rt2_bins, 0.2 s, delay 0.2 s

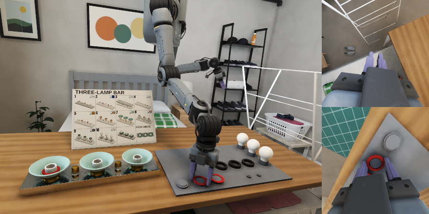R 323 -580 30, 0 0 -100, -97 26 0, 51. L 438 301 271, 48 13 -87, -4 -98 -17, 14. Base. Camera 292 -1194 446, -22 94 -26, 97 24 8

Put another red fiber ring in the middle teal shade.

0 120 127 144 128 128 128 143 128 128 128 128 128 128 217 128 128 128
